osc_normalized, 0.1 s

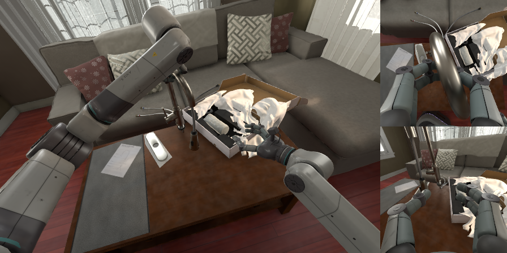R 732 63 744, 52 84 -17, 85 -53 0, 50, tips 0 -34 145, 12 33 147, -12 32 146. L 793 342 918, 45 28 -85, 51 -86 -1, 0, tips 0 3 128, 12 -5 132, -12 -3 130. Head 22 24. Camera 286 36 1223, 63 34 -69, 35 -93 -14

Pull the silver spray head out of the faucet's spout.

[0.015, -0.141, 0.005, 0.000, 0.000, 0.000, 0.21, 0.000, 0.000, 0.000, 0.000, 0.000, 0.000, 0.000, 0.000, 0.000, -0.083, -0.005, -0.057, -0.012, 0.025, -0.100, 1.00, 0.000, -0.012, -0.009, 0.000, 0.012, -0.007, 0.000, 0.011, -0.005, 0.000, 0.000]
